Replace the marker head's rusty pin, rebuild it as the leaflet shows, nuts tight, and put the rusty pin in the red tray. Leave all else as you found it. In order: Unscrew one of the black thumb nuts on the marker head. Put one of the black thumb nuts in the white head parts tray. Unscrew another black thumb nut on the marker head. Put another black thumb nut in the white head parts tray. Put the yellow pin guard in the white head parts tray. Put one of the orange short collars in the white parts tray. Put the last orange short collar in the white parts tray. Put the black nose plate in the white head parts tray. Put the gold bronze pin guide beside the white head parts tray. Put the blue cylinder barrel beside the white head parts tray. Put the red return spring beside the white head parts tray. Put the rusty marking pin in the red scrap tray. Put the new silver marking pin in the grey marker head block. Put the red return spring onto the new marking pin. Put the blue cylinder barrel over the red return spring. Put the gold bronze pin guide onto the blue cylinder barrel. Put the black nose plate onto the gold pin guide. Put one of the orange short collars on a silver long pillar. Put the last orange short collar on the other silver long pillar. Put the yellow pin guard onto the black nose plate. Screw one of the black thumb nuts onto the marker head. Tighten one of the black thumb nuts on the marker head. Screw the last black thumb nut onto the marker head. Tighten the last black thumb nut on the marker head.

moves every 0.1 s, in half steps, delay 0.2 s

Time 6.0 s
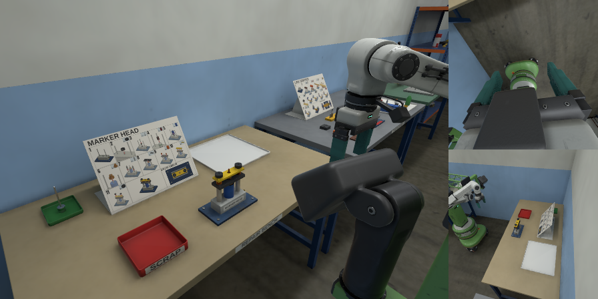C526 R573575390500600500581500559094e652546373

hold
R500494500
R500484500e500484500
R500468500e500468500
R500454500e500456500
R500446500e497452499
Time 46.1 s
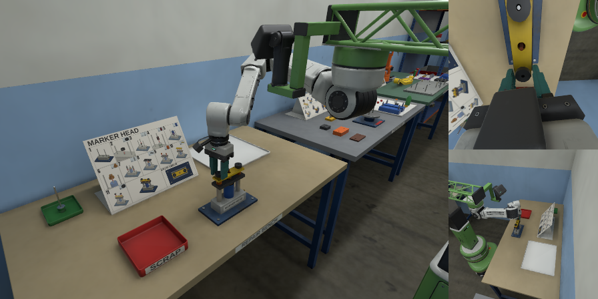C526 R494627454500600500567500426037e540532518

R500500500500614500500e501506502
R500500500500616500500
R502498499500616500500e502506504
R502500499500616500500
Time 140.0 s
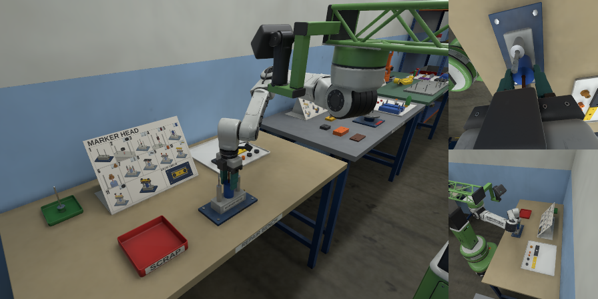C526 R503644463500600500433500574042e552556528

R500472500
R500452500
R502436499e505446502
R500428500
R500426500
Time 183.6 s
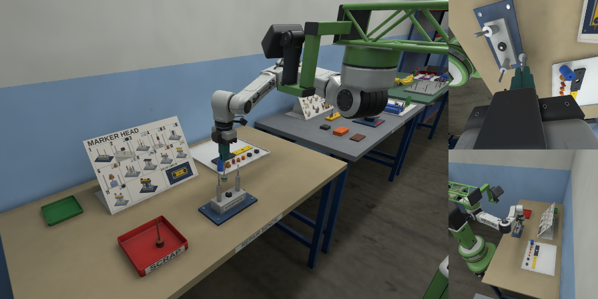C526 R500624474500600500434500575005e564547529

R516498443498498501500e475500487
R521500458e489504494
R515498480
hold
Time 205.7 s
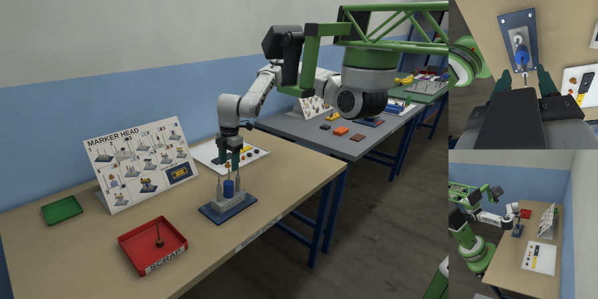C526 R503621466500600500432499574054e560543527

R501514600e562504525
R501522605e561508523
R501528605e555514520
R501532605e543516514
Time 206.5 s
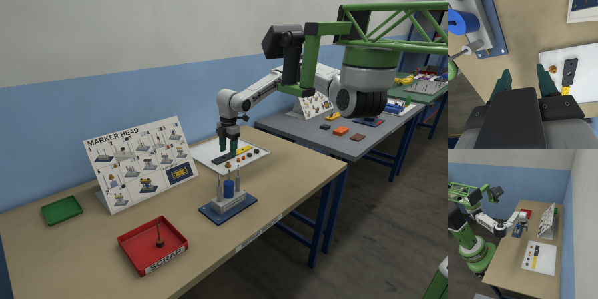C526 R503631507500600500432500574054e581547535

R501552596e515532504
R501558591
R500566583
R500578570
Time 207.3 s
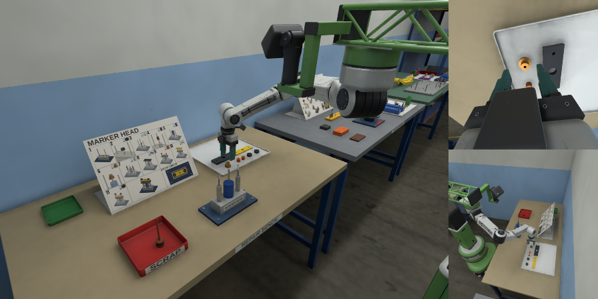C526 R504657539500600500432500574054e583564535

Re500504500
hold
hold
R502512499500500500476
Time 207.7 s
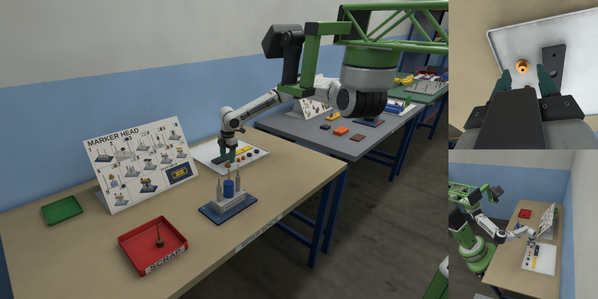C526 R504658539500600500433500574054e582565534

R502524499
R502530499
R500526500
R500516500
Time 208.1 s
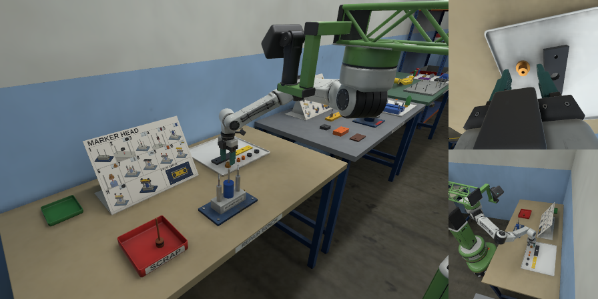C526 R504662539500600500432500574048e582567534

hold
hold
hold
hold
hold
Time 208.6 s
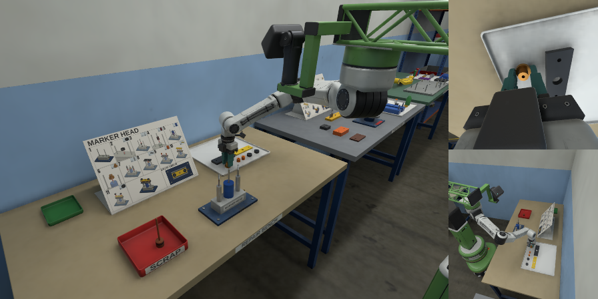C526 R504665539500600500433500574030e582569534

R500500500500500500470
hold
hold
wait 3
R500490500
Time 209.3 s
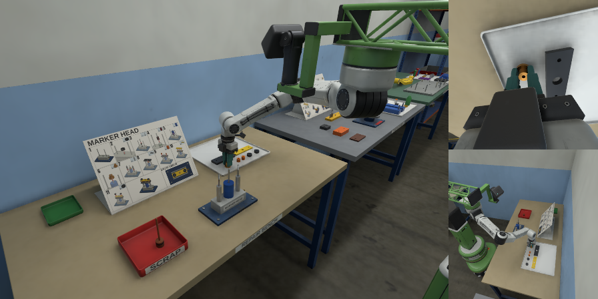C526 R504665539500600500432500574019e582569534

R500474500
R501452493e510466507
R501432478e510452509
R498420457e508446508
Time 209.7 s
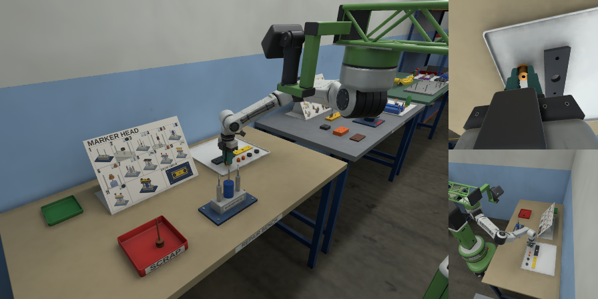C526 R504658538500600500433499574019e583566534

R498422437e504450505
R501430423e499456503
R499438415e496460502
R499444409
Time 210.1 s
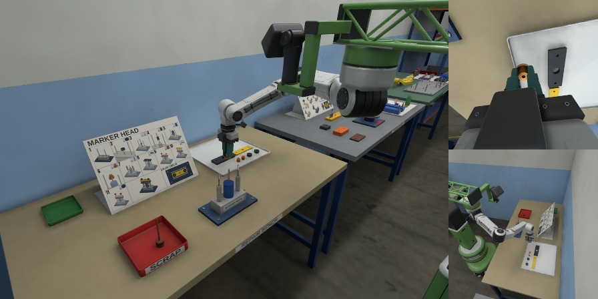C526 R504644527500600501433499574019e584555536

R498444407
R500450406
R499454404e473472492
R499456404e465472489
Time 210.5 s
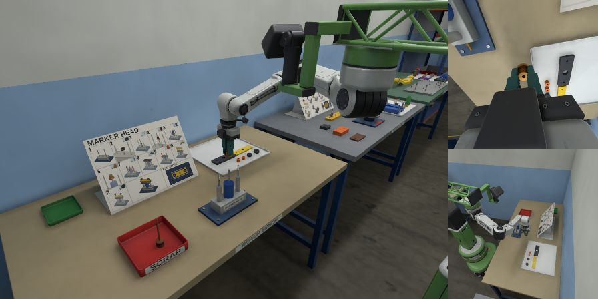C526 R504631505500600500433499574019e581549535

R500458402e462476488
R500462402e456478485
R499464400
R497466400
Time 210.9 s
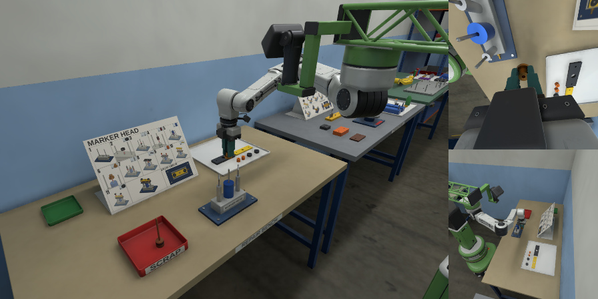C526 R503623484500600501433499574019e573543532

R498472402
R500484417
R500496441
R499502468
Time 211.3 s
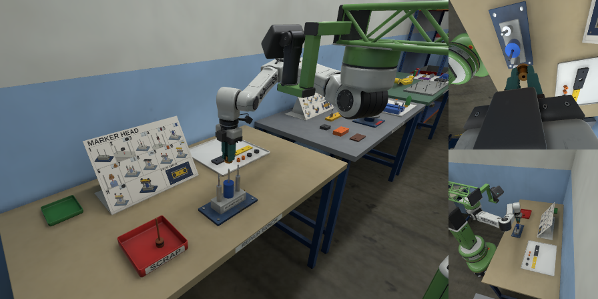C526 R503618467500600501432499574019e562541528

R501502487
hold
hold
hold
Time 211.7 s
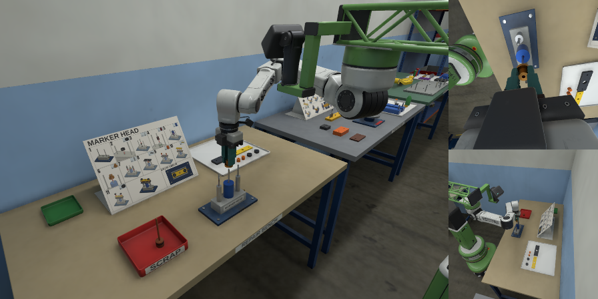C526 R503619463500600500433500574019e559542526

R500510500e497502499
R500522500e495510498
R500534500e496518500
R502544499
R500554500
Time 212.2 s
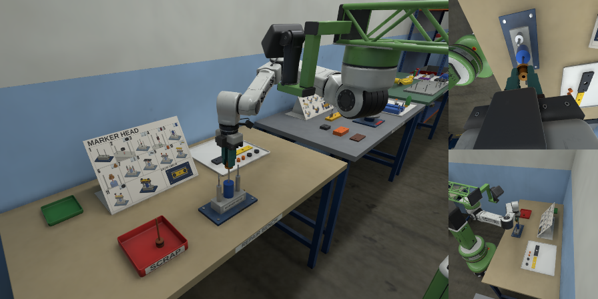C526 R503622463500600500432500574019e558544526

R499560498
R500552500
R502538499
R500518500
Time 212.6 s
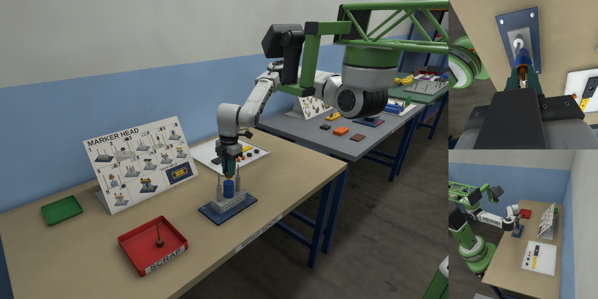C526 R503635463500600500432500574019e557553526

hold
hold
hold
R501500502500500500539
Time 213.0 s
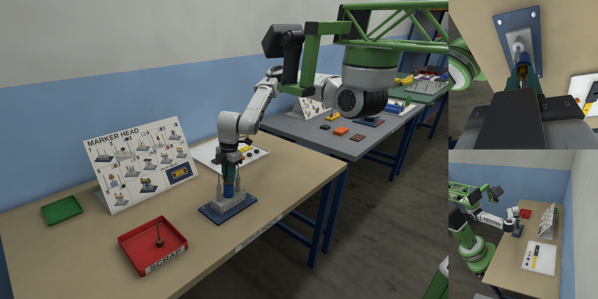C526 R503637463500600500432500574019e557555526

hold
hold
hold
hold
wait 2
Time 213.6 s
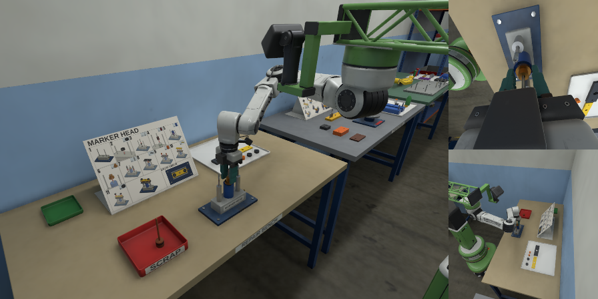C526 R503638463500600500432500574049e557555526

hold
R501490497
R501474497
R500452500
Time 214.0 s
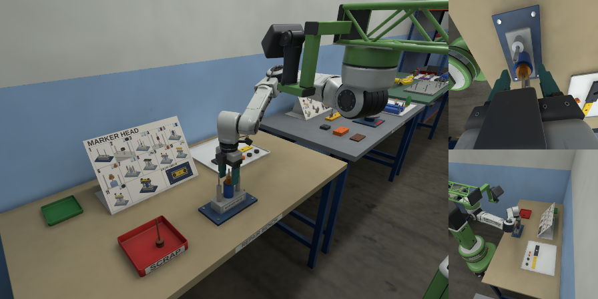C526 R503637463500600500433500574058e557554526

R501432502e504444500
R500430504
R500446509
R499472531
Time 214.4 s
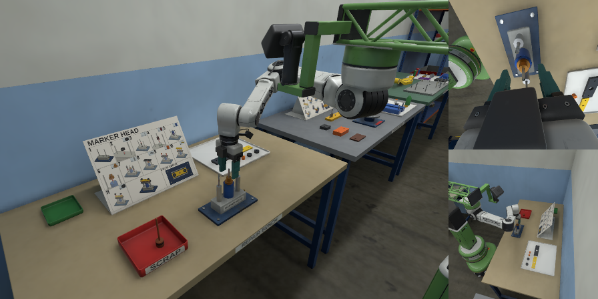C526 R503626463500600500432499574058e558545526

R496490565
R496504589
R496516600e556502523
R496522605e555506521
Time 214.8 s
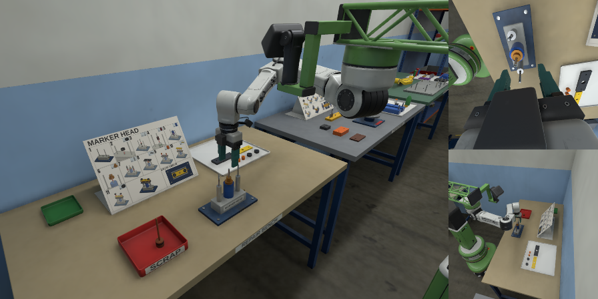C526 R503621475500600500433500574058e566543530

R494524605e547510516
R494528605e541516514
R493530604e534518511
R495534603e530516509
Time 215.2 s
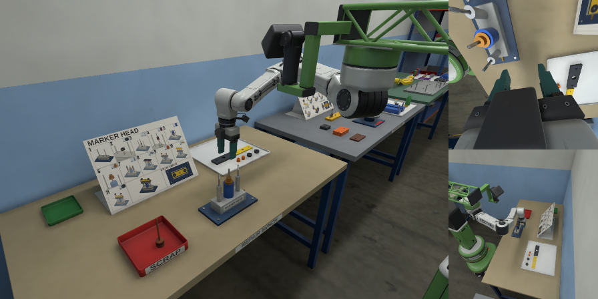C526 R501627497500600500432500574058e576545533

R496536600
R496536600
R494536601
R494542601e501526502
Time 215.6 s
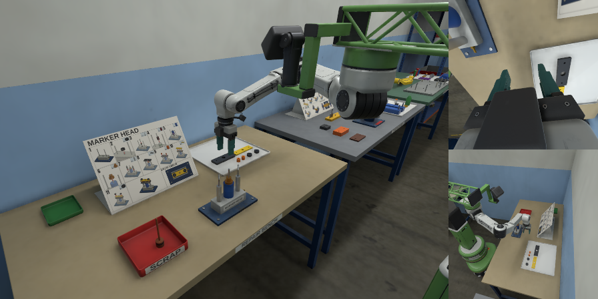C526 R500634519500600500432500574058e581550535

R496546598
R496548594
R495554592
R494558586e476542491
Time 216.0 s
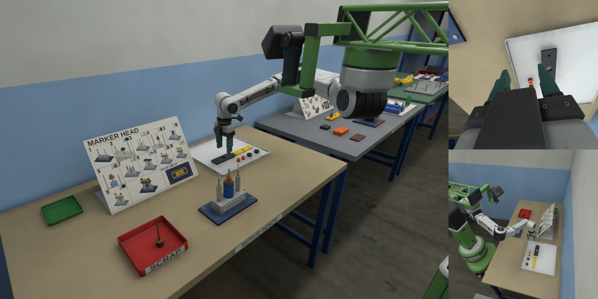C526 R500644540500600500432500574058e581557535

R496566579e470544487
R496562561e472542486
R498552534
R499532512
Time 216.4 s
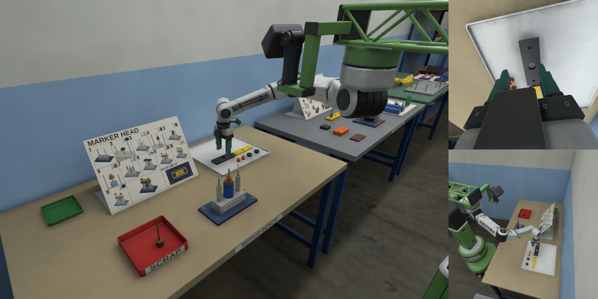C526 R499655555500600499432501574058e575566532

R498514501
hold
hold
R500510500
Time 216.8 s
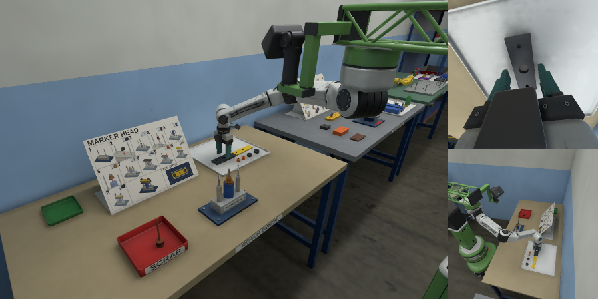C526 R499661558500600500432500574058e574570531

R499520503
R500526500
R500524500500502500500
R500514500
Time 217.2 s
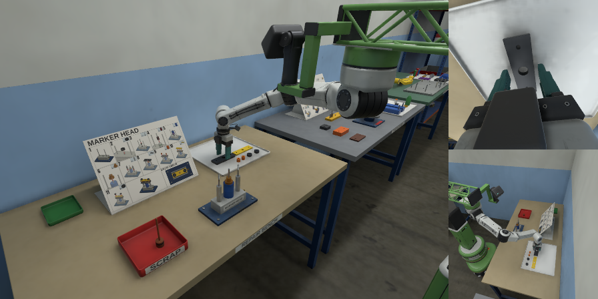C526 R498664558500600500432500574058e573572531

hold
hold
R501500497500500500460
R502500499500500500460
R500500500500500500460
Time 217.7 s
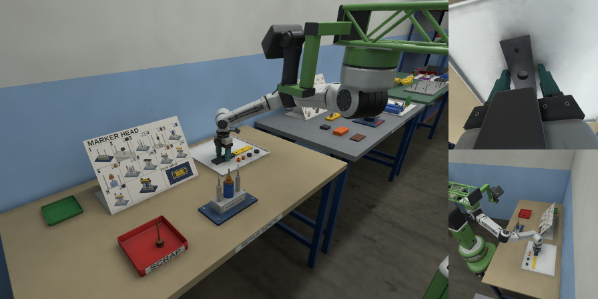C526 R498667558500600500433500574058e572573530

hold
hold
R500498500500500500460
R500498500500500500460
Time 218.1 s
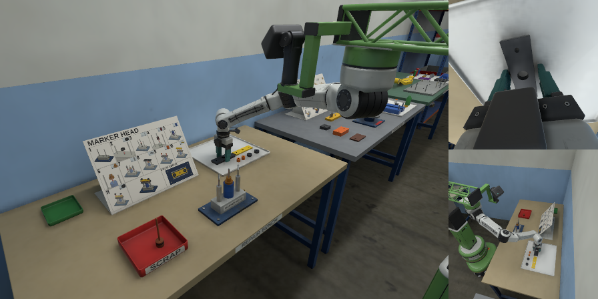C526 R498667558500600500433500574046e572574530

R500498500500500500490
R500496500500500500490
R500480500500500500490
R500462496e510470509
R502442479e517454514
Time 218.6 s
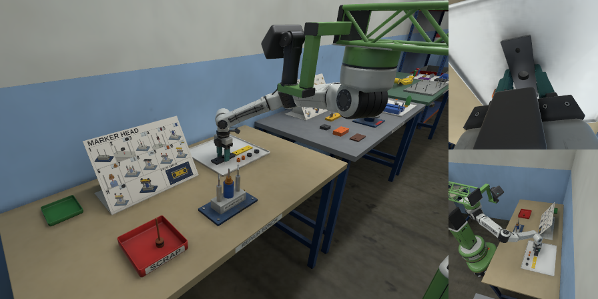C526 R498666558500600500433500574046e573573530

R503428457
R503426433
R505432417
R506440405e524454509
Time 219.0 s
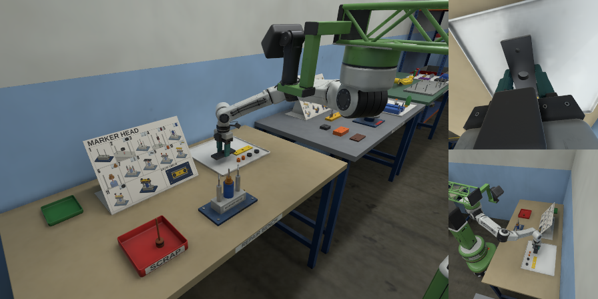C526 R499654552500600500433499574046e578563534

R506444401e511458506
R506448399e508460503
R506450399
R506452399
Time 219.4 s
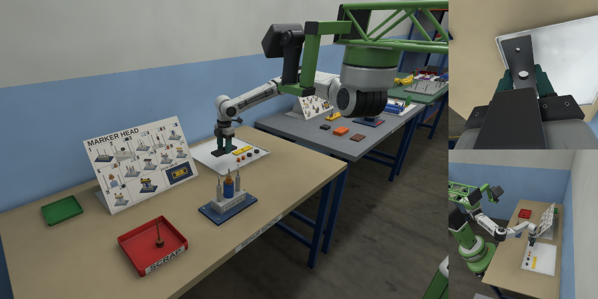C526 R500641529500600501433500574046e581554535

R505456397e485472496
R504458395e480468494
R503458394
R505460393
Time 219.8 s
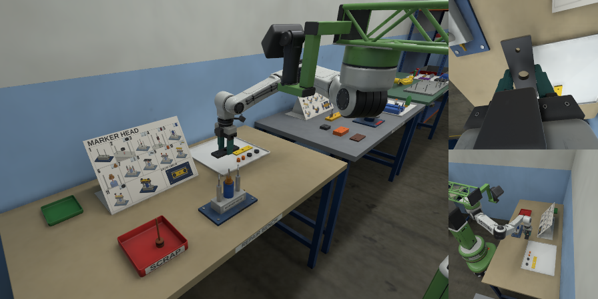C526 R501631508500600500433500574046e579548534

R506462395
R505466393e456478485
R505468393
R506474395
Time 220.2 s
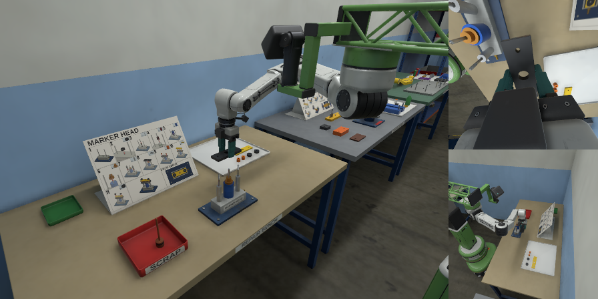C526 R502624486500600500433500574046e572544532

R506482401
R503492424
R502504451
R501506478
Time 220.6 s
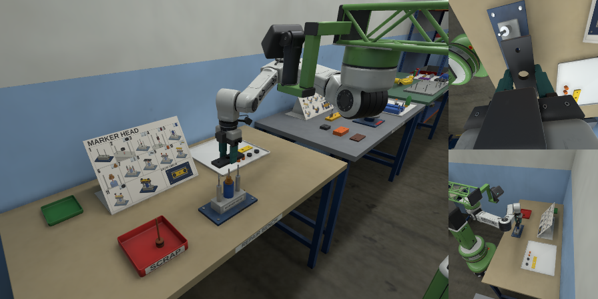C526 R503620467500600500433500574046e560543527

R500502491
Re500492500
hold
hold
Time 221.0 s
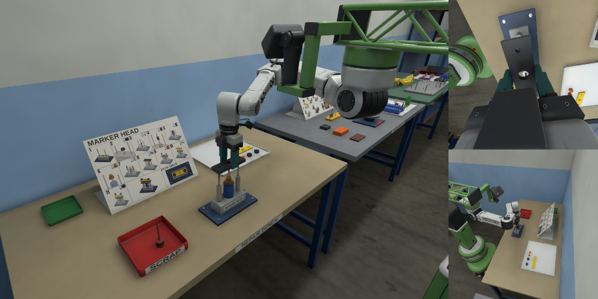C526 R503621463500600500433500574046e558543526

hold
R500508500
R499518498500498500500
R499524498
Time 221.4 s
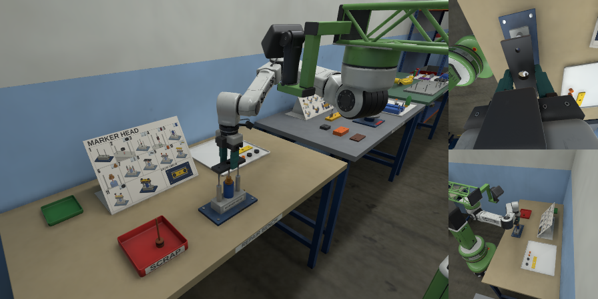C526 R503622463500600500433500574046e558543526

R500524500
R500534500
R500544500
R500540500
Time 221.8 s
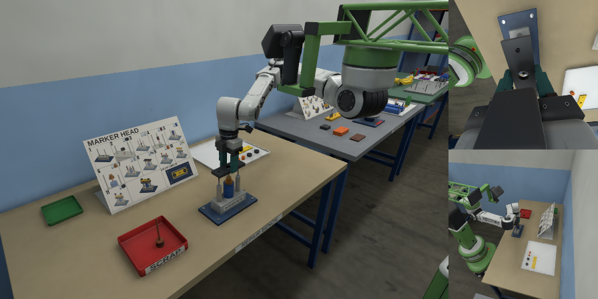C526 R503627463500600500432500574046e557548526

R500526500
R500512500
hold
hold
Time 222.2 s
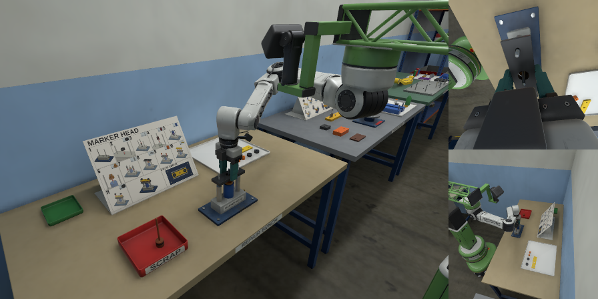C526 R503634463500600500432500574046e557552526

R502500499
R502498499
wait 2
R500500500e498496501
R500502500e498498501
R500504500e498500501
hold
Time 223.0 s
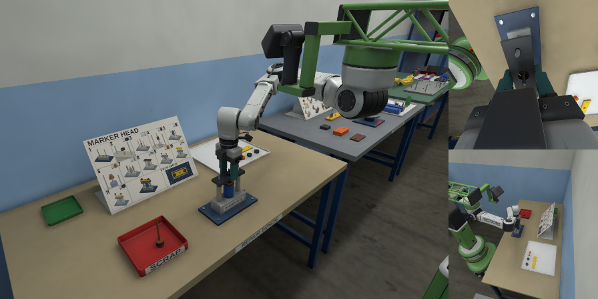C526 R503634462500600500432500574046e557552526

hold
R500500500
R500498500
hold
hold
R500500500
R500502500
R500504500
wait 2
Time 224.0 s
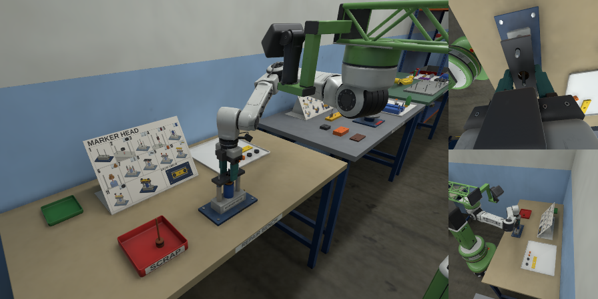C526 R503634462500600500432500574046e557552526

R500500500
R500498500
hold
hold
R502500499
R502502499
R502504499
hold
hold
R500500500
R500498500
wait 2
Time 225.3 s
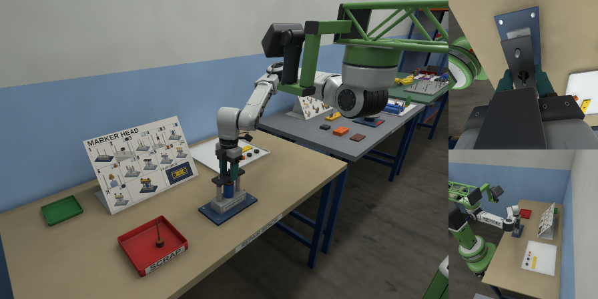C526 R503634463500600500432500574046e557552526

R501500502
R501502502
R500504500
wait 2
R503500501
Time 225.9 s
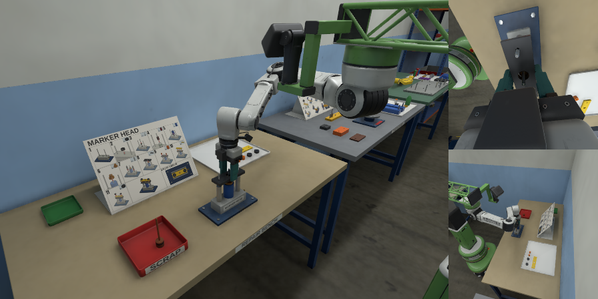C526 R503634463500600500432500574046e557552526

R503498501
hold
hold
R500500500500502500500
R500502500
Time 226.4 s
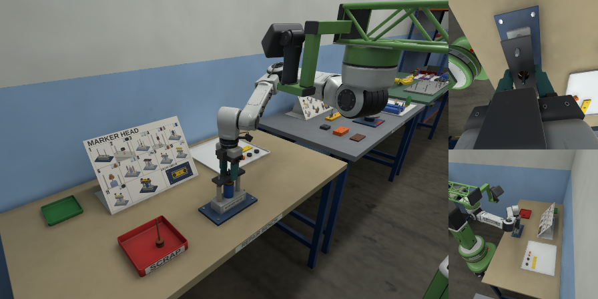C526 R503634463500600500433500574046e557552526

R500502500
hold
hold
R500504500
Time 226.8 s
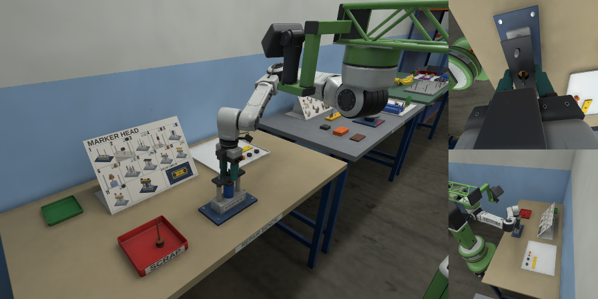C526 R503634463500600500433500574046e557552526

R502512499
R502514499
R500512500
R500508500
hold
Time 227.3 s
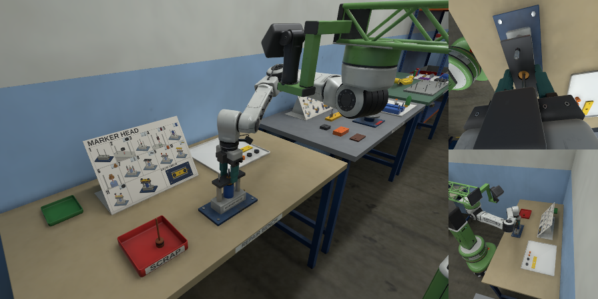C526 R503637463500600500433500574046e557555526

hold
hold
R500500500500500500512
hold
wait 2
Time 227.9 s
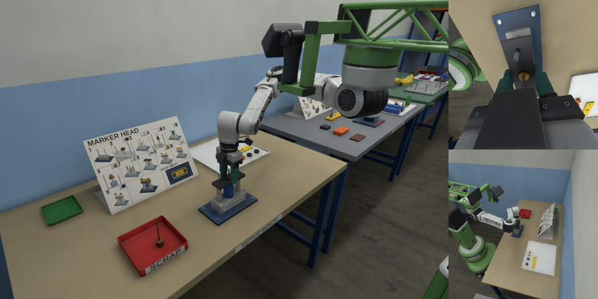C526 R503638463500600500433500574046e557555526

hold
hold
R500496500
R500480500e498480501
